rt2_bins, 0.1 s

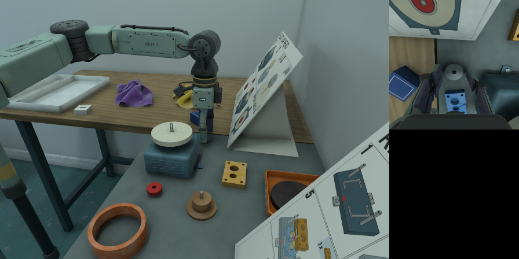R 615 355 830, 0 0 -100, 3 -100 0, 54. Base. Camera 709 -243 1185, -18 85 -50, 98 20 -1

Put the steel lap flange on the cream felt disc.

0 128 128 126 128 128 128 140 128 128 128
